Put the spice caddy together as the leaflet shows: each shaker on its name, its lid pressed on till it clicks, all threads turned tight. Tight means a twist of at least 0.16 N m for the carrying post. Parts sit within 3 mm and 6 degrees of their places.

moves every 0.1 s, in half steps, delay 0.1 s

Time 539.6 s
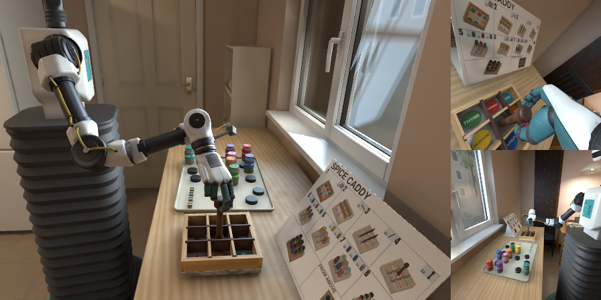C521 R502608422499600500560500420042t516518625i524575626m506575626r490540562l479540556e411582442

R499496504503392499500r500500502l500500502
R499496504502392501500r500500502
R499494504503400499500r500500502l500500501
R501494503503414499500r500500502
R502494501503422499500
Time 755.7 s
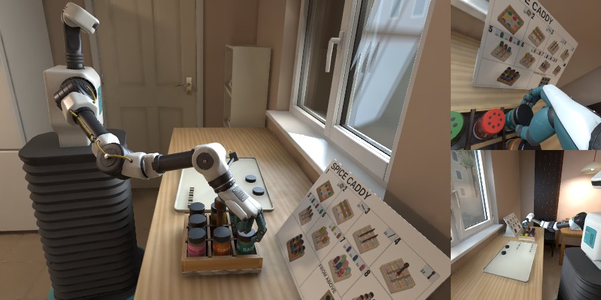C521 R520622407502600499586498450038t515521624i526573625m506574624r490543556l478542551e425592450

R497520501
R497510503t503533489i497484496m499485495
R497504503t501512498i499494499m500495499
R497502503t500499500i500501500m500501500
R497500503t500497500i500503500m501503500
Rt500496499i500505500m500505500
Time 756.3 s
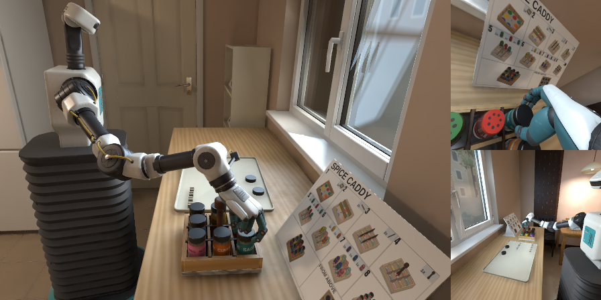C521 R520622407500600500586500450042t515518624i526574625m506575625r490543556l478542551e425592449

Rt500493499i499508500m500508500r500498504l500499503
Rt500494500i499505500m500505500r500499504
Rt500498501i499501501m500501501r500498507l501498506
Rl500499503
R495496502i499499500r500500503
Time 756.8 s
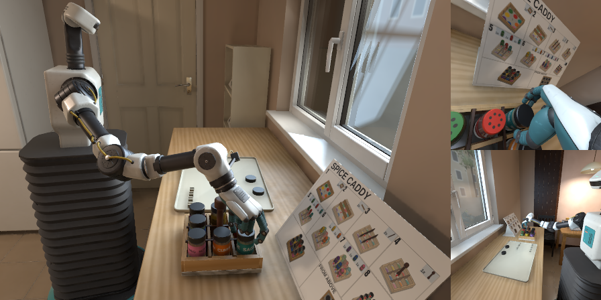C521 R520623408500600500586500450054t515512624i525581626m506581625r490540563l479539556e425592449

R495496502t500501500r500500502l500500502
Rr500500502
hold
Rr500500502l500500502
Rr500500501
hold
R495482502
R495460502l501500500
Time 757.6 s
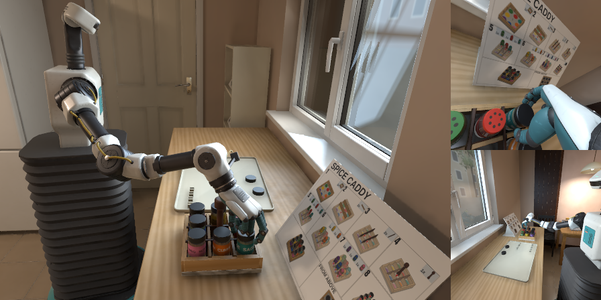C521 R520623408500600500586500450052t515513624i524580625m506581626r490540566l478539559e425592449

R501446513t500498500i500502500m500502500
R510448536
R520464565500502500500i500502500
R528484591
R528498609500502500500
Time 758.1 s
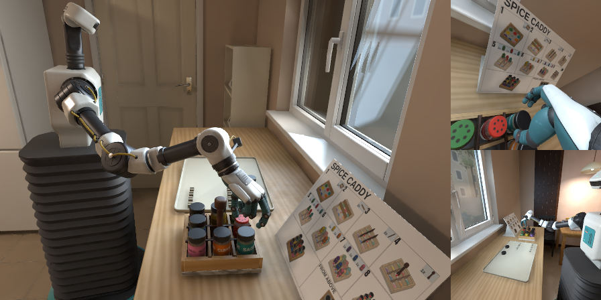C521 R522613414500600500586500449056t515511624i524582625m506582625r490540566l479539559e429591452

R523504615500502500500
R517504613500504500500
R513506614500504500500
R510506617
R507506618500502500500
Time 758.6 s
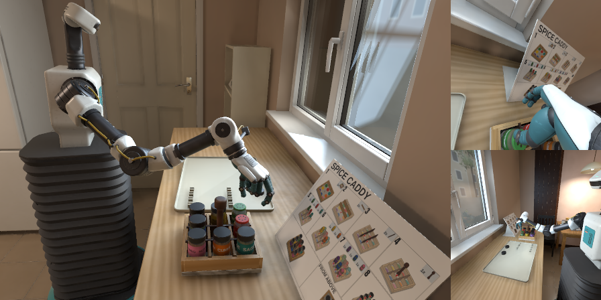C521 R528614443500600500585500447056t515511624i524583625m506582625r490540566l479539559e435599469

R504504615500504500500
R502506616500504500500
R502506616500504500500
R501506618502504501500
R501508618502504501500
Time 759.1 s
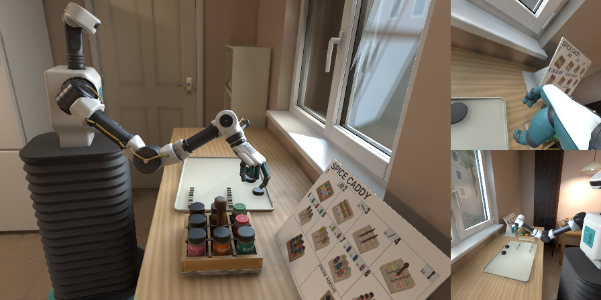C521 R530617473501600500583499444056t515511624i524583625m506582625r490540566l479539559e438606491

R502512614500504500500
R502516614
R503518617500504500500
R505522613
R507530612500504500500
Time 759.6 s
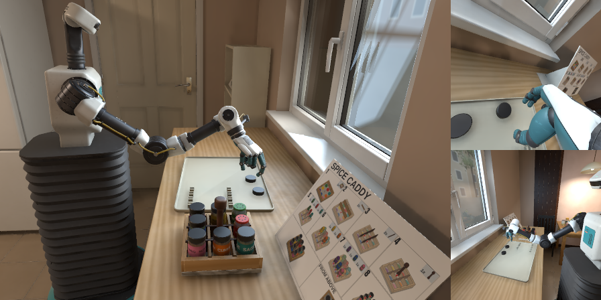C521 R531621503500600500581500441056t515511624i524583625m506582625r490540566l479539559e438606514

R508540603
R509552595500502500500
R507552567501502498500
R502546535501502498500
R498532510
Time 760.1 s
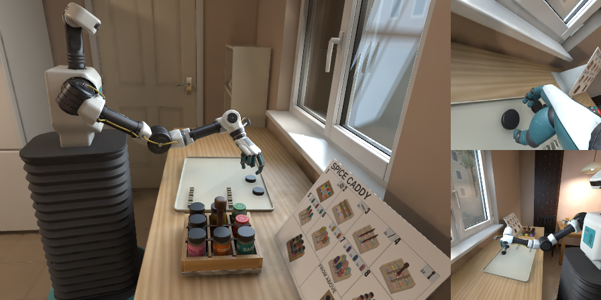C521 R534632528500600500579500439056t515511624i524583625m506582625r490540566l479539559e437602529

R497514501
hold
hold
R498506499
R501516498
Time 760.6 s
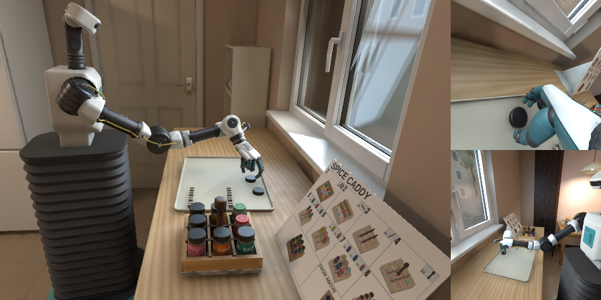C521 R534637530500600500579500439056t515511624i524583625m506582625r490540566l479539559e436602530

R501520498
R500514500t500505500i500495500m500495500
R497510501i500498500m500498500
R497506501t500504500i500496500m500496500
Rt500504500
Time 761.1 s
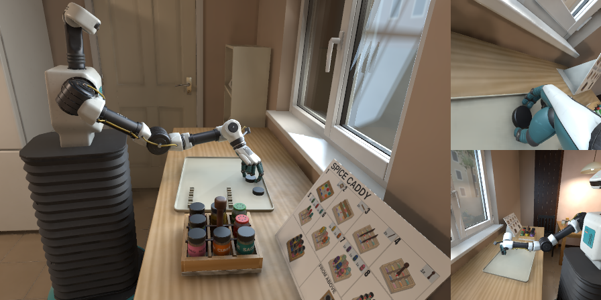C521 R535642529500600500579500439049t515515624i524580625m506579626r490540566l479539559e436603529

Rt500499500i500499500m500499500
Rt500505499i500498500m500497499r500500499
Rt501510499i500495500m500495499r500500497l500500497
Rt500504500m500495500r500499500l500499500
Rt500499500i500499500m500500501r500500501l500500501
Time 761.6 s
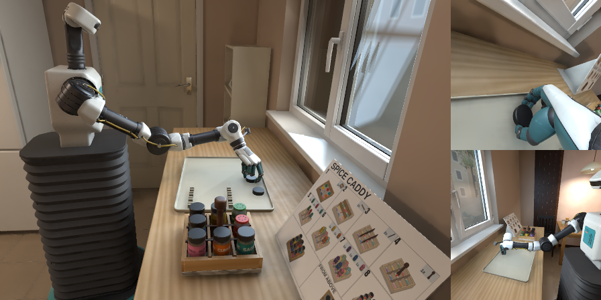C521 R535643529500600500579500439042t515520624i524576625m506576625r490540564l479539558e436603529

Rt500505499i499498499m500498499r500500501l500500501
Rt501512498i499496499m500496498r500500497l500501498
R497494501t501515497i499494499m500494498l501500497
R497486501r500500497l501500497
R497476501i500493500m500493499r500500497l501501498
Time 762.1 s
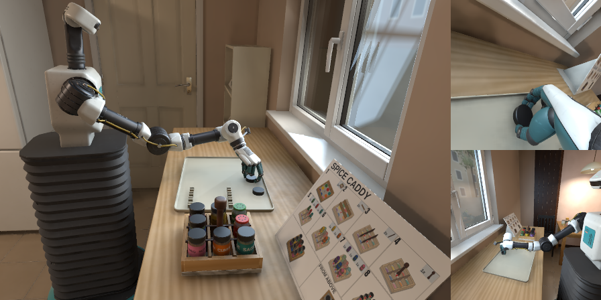C521 R535642529500600500579500439040t515520624i523576625m506576625r490540563l479539557e436603529

R497468501i500493499r500500497l500500498
R497466501r500500497l500500498
R497476501i499493499r500500497l500500498
hold
Rm500493498r500501498l500501498
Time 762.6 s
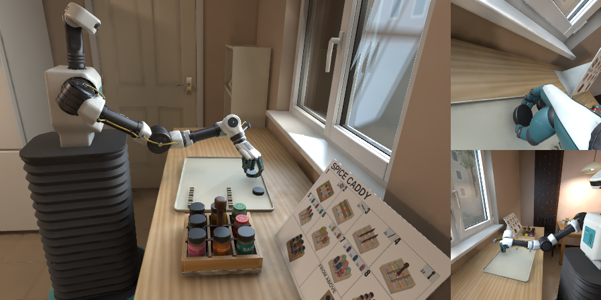C521 R535636529500600500579500439040t515520624i524575625m506576625r491540559l479540553e437602529

hold
hold
Rr499501499l500501499
hold
hold
Rr500502499
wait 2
R498476489
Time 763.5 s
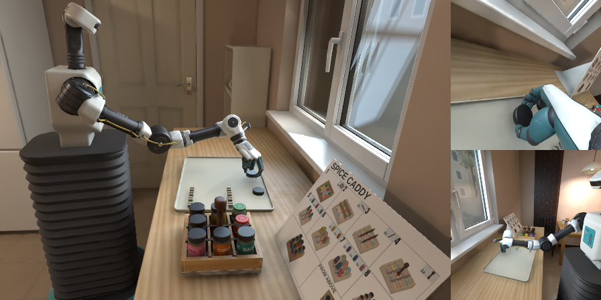C521 R535637529500600500579500439040t515520624i524575625m506576625r490543556l478542551e437602529

R498456471
R496442443500502500500
R493440421
R491442405
R487448399499500502500
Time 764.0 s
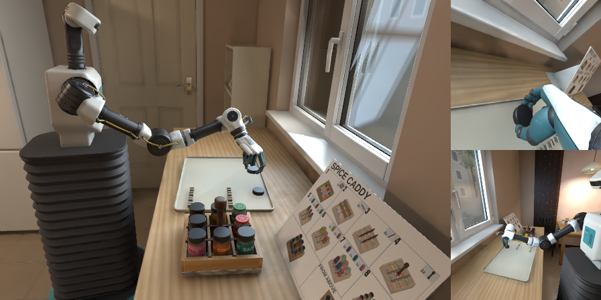C521 R534624513500600500579500438040t515520624i524575625m506576625r490543556l478542551e439603521

R483454396
R482456393500502500500
R482462395
R480464394
R478466394
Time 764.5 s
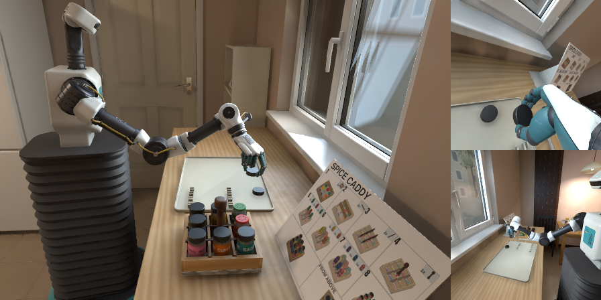C521 R531615488500600501578500438040t515520624i524575625m506576625r490543556l478542551e440604506

R478468394499502502500
R479470392
R477470391500502500500
R474472392
R474472392
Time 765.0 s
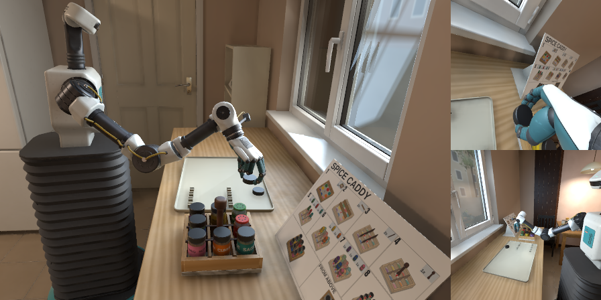C521 R525608459499600501577501437040t515520624i524575625m506576625r490543556l478542551e439602483

R474476392
R476478393
R476488397498502499500
R479496402
R484512430
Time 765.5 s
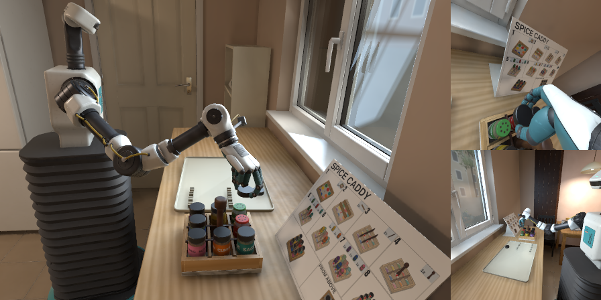C521 R520604431499600500577501436040t515520624i524575625m506576625r490543556l478542551e432596461

R491524462
R494526487
R496520499
R497516503
R497514503
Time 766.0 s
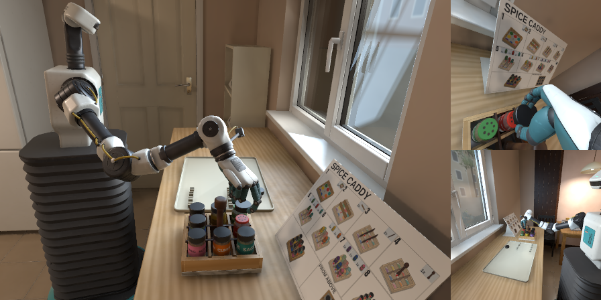C521 R518611424499600500577500436040t515520624i524575625m506576625r490543556l478542551e427595454

R497510501
R497506501
R497502501
R497500501
R497498501501500498500
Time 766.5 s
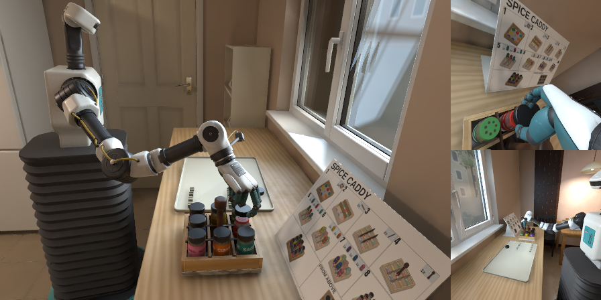C521 R518614424500600500577500436040t515520624i524575625m506576625r490543556l478542551e426597454

hold
hold
hold
R497504503t500517497i499491499m500491498
R498510506t502530491i498484496m500484495r500500501l500500501
R499516504t504541484i498479494m499479492
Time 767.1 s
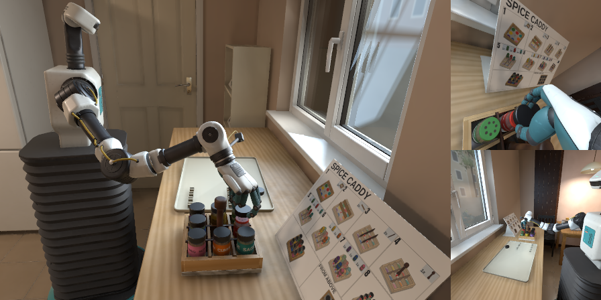C521 R518615424500600500577500436040t515521624i524575626m506575625r490543556l478542551e425597453

R497518501i498479494
R497520501t504542483i497479494m499479492r500500499l500500499
R497518503
R497518501i497478494
R497518501
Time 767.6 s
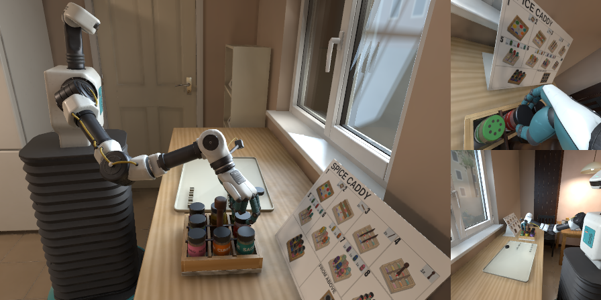C521 R518620424500600500577500436038t514521624i523574625m505574625r490543556l478542551e424599454

R497520501
R496528500
R498532499
R498534499
hold
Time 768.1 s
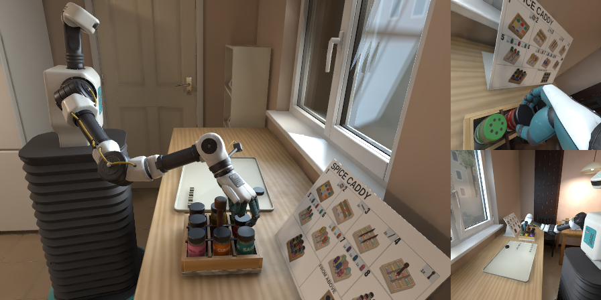C521 R518622424502600499577498436038t514521624i524573625m505574624r490543556l478542551e423600454

R497532501
hold
hold
R497530501
hold
hold
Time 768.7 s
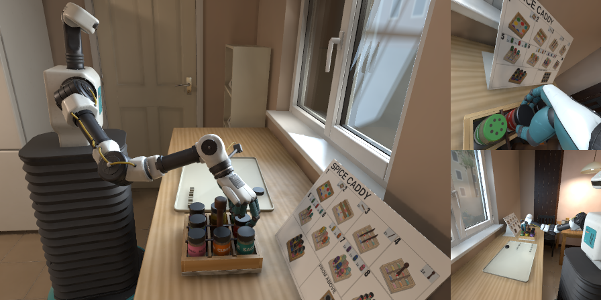C521 R519623424502600499577498436038t514520624i524573625m505573623r490543556l478542551e423600454

R497520501
R497510503t504533489i498484496m501485496
R497506503t501512498i499495499m500495499
R497502503t500499500i500501500m500501500
Rt500497500i500503500m500503500
Rt500496499i500505500m500505500
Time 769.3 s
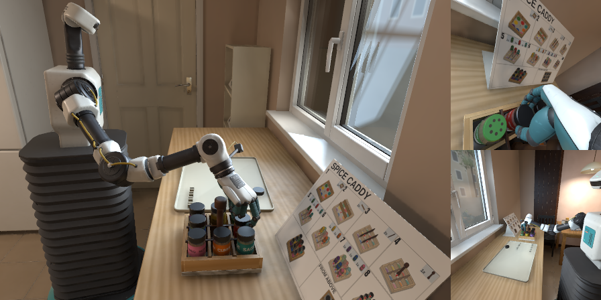C521 R519623423501600500577500436041t514518624i524574625m505574624r490543556l478542551e423600454

Rt500493500i500508500m501508501r500500503l501498504
Rt500495500i500505500m501506501r500499504l500499503
Rt501498500i500501500m501501501r500498507l501498506
Rt501501501r500499504l500500503
R497492501i500499501r500500504l500500503
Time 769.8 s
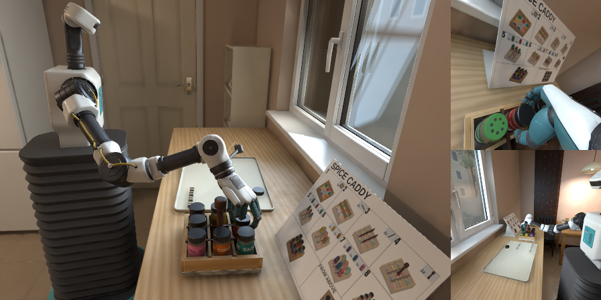C521 R518623424500600500577500436054t515512624i524581625m506581625r490541562l478540556e423600454

R497476501r500500502l500500502
R499460504t500498500i500502501m500503501r500500502
R500452517i500502500r500500502
R502456535m500502500l501500501
R509472563r500499501
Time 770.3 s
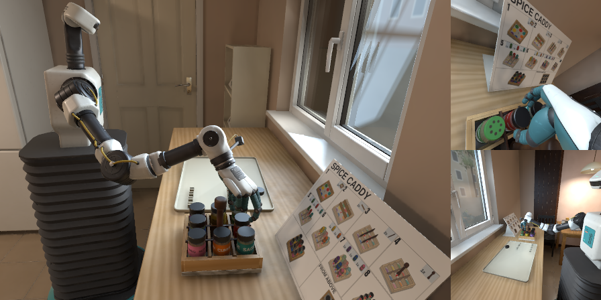C521 R519616426500600500577500436056t515511625i524582626m506583626r490541565l478539558e425598454

R513486586
R517500596
R515510591
R512514571
R506512547
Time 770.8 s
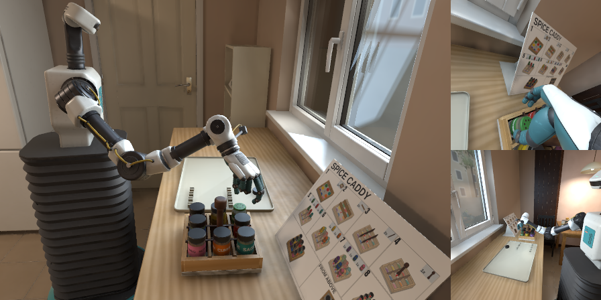C521 R523616447500600500577500436057t515511625i524582626m506583625r490540566l479540559e432603468

R502504524
hold
hold
hold
B502501505
B506505517
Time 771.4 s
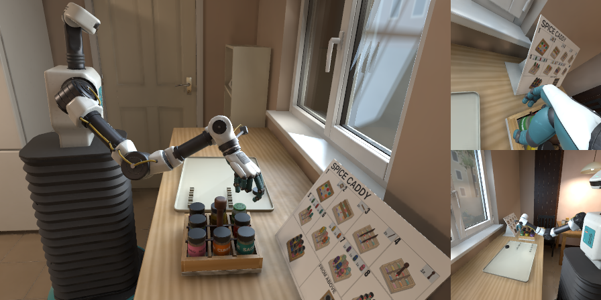C521 R524617451500600500577500436057t515511625i524582626m506583625r490540566l479540559e433605473

R500498504 B509509527
R501498509 B509509528
B505505516
hold
hold
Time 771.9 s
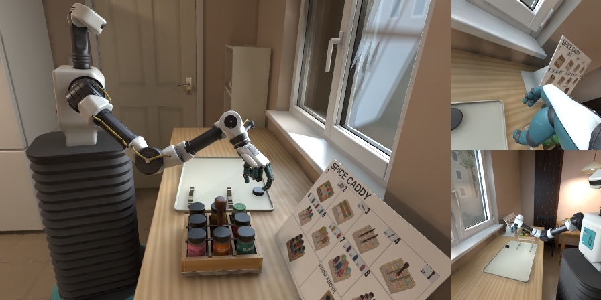C521 R533617470500600500581500442057t515511625i524582626m506583625r490540566l479540559e440605484

hold
hold
hold
hold
hold
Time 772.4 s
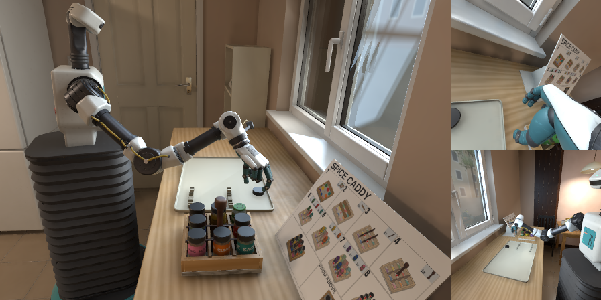C521 R532617468500600500581500442057t515511625i524582626m506583625r490540566l479540559e440605483

hold
R496496500
R497506501e503508499
R499524504e503526499
R499544504e501544496
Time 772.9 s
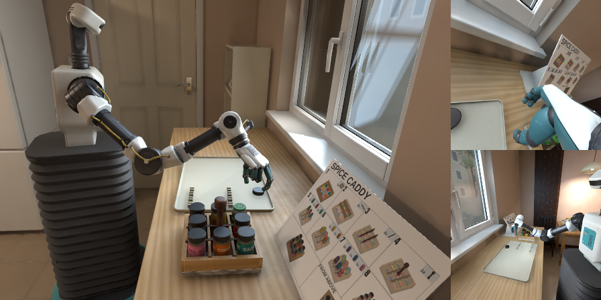C521 R532619468500600500581500442057t515511625i524582626m506583625r490540566l479540559e440608483

R499550502e500550494
R498546499500500500500e501548492
R496536500e504546491
R496526500e506544489
Re508530490
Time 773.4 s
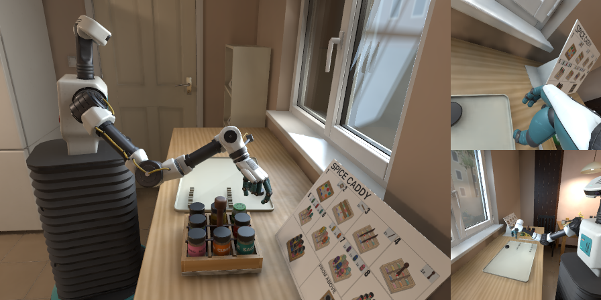C521 R533631468500600500581500442057t515511625i524582626m506583625r490540566l479540559e440618482

R497494501
hold
hold
hold
hold
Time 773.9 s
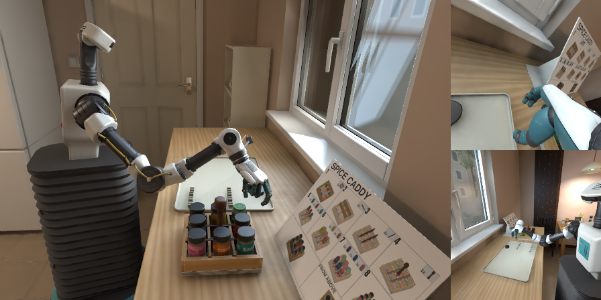C521 R532632468500600500581500442057t515511625i524582626m506583625r490540566l479540559e441622481

R501492520500508500500
R504484540500516500500
R508476565500524500500
R512474577498532499500
R515478585498536499500
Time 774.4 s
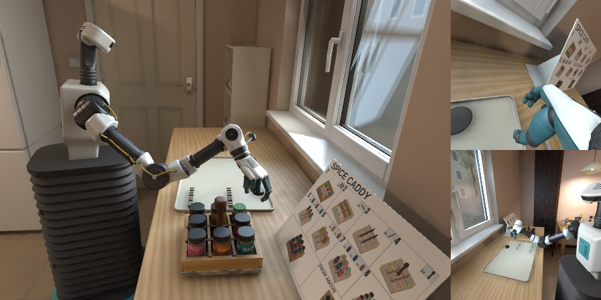C521 R534630475500600501575501434057t515511625i524582626m506583625r490540566l479540559e445622491

R518484584500536500500
R517494581500536500500
R516504578500536500500
R512528564500532500500
R510544547498526499500
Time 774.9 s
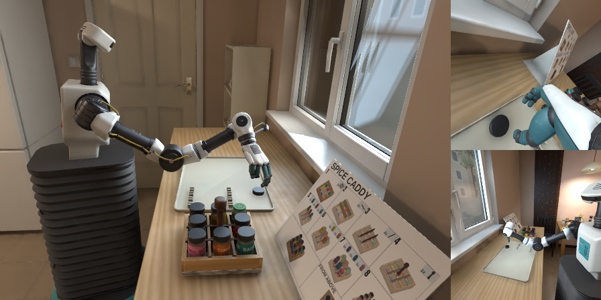C521 R538628496500600500550500413057t515511625i524582626m506583625r490540566l479540559e453614515

R504548523498516499500
R499536508500508500500
R496520500
hold
hold
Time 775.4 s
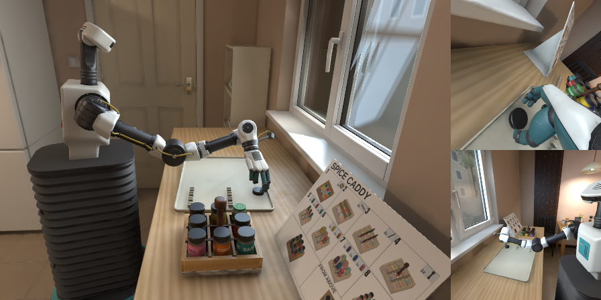C521 R540638502500600500537500407057t515511625i524582626m506583625r490540566l479540559e453612521

hold
R497504503
R495512502
R495516502
R497514501t500505500i500495500m500495500
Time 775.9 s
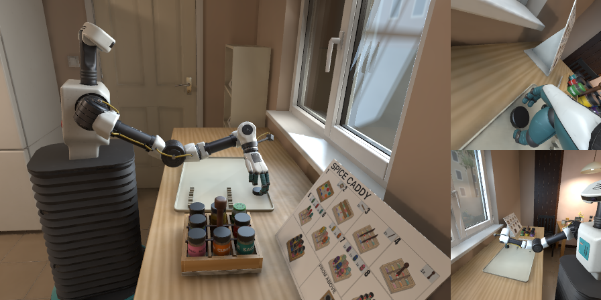C521 R540640503500600500538500407057t515511625i524582626m506583625r490540566l479540559e453613521

R497508501t500504500i499498500m500498500
R497504501t500504500i500496500m500496500
Rt500504500
R497498501t500499500i500499500m501500500
Rt500506499i500497499m500497499
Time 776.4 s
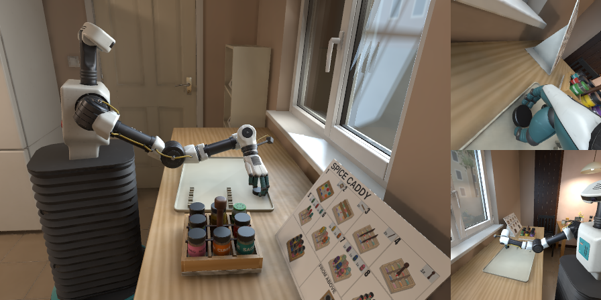C521 R540643503500600500538500407047t515516625i524578626m506578625r490540566l479540559e452614521

Rt500504500i500495500m500495500
Rt500504500i500495500
Rt500499500i499500500m500501500
Rt500506499i499499499m500500499
Rt501512498i499496499m500497499r500500497l500500498
Rt501515497i500493499m500494499
R497490501r500500497l501500497
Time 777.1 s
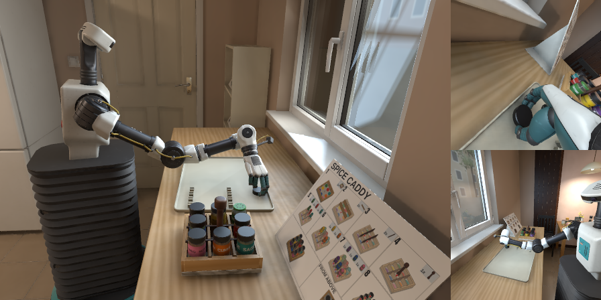C521 R540643503500600500538500407042t515519624i523576625m506576625r490540565l479540559e452614521

R497482501t501513498i500492499m500493499r500500497
R497472501l501500498
R497466501r500500497l500500498
R497468501r500500497l500500498
hold
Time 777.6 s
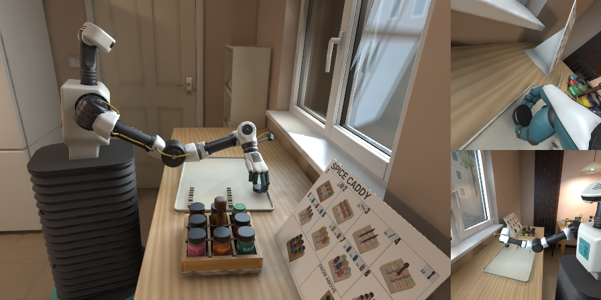C521 R540637503500600500538500407041t515520624i524575625m506575625r491540560l479540554e453612521

Rt501514497r499501498l500501498
hold
hold
R495474492500498500500r500501499l500501499
R493452478500496500500
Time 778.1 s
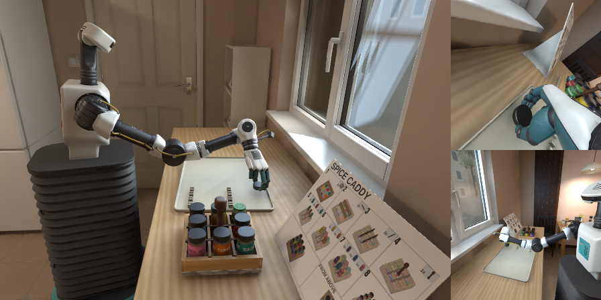C521 R540636503500600500538500407040t515520624i524575625m506575625r490541558l479541552e453612521

R490432453501492498500
R481428431500490500500r500501499
R473430417500488500500
R469434412498486499500
R467440411498484499500
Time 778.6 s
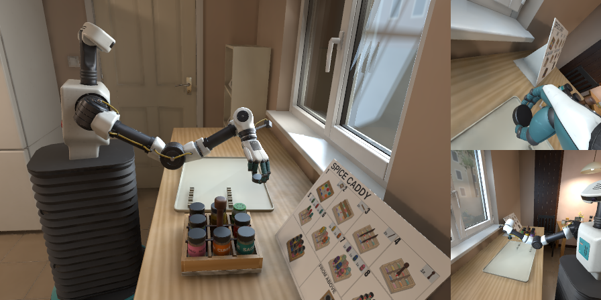C521 R536620487500600500545500411040t515520624i524575625m506575625r490542556l478542551e454611511

R465442412500482500500
R460444408500480500500
R458450405500478500500
R457456405500476500500
R455462402500476500500
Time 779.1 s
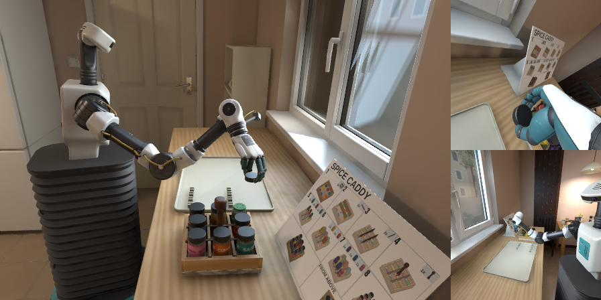C521 R527607462501600500560499420040t515520624i524575625m506575625r490542556l478542551e451611488

R457476405500476500500
R460492412500478500500
R469508435502480501500
R482524461502484501500
R493528485
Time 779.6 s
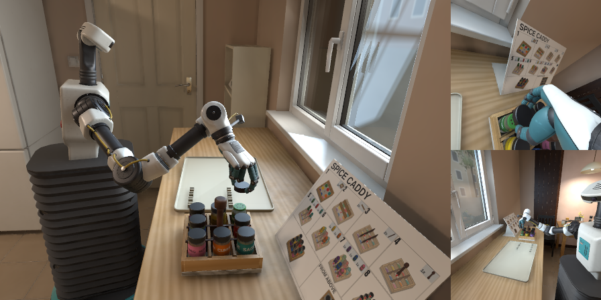C521 R518606441500600500575500434040t515520624i524575625m506575625r490542556l478542551e434604453

R497524497
R499518502
R497514501500500500500
R497510501
R497506501
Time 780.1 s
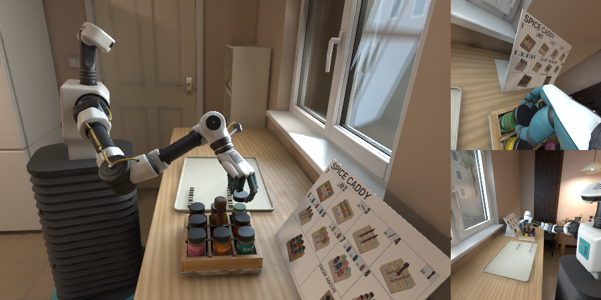C521 R517612440500600500577500436040t515520624i524575625m506575625r490542556l478542551e426600445

R497504501
hold
R497498501
hold
hold
R496506500t502518496i498490498m500491497r500501500
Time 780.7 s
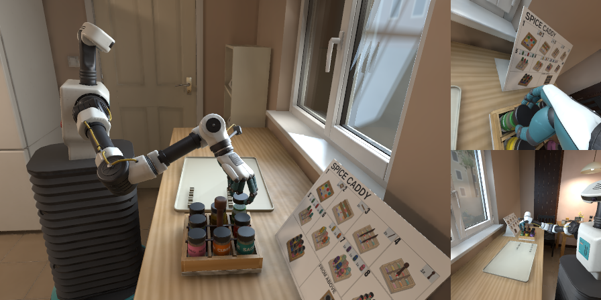C521 R517614440500600500577500436040t515520624i524575625m506575625r490542556l478542551e425600445

R496514500t503531491i498483497m499485495
R496518500t505541484i497478494m499480492
R497518501t505542484
R497518501i497477494m500479493
R497518501i498477494
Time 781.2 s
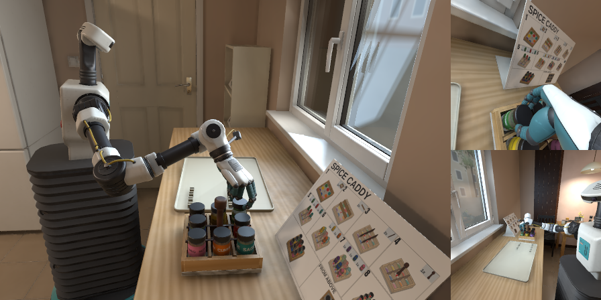C521 R517618439500600500577500436038t516521624i523575625m505574624r490543556l478542551e423600443

R497518501t503542483m500480493
R497518501
R496522500
R497530501
R498532499
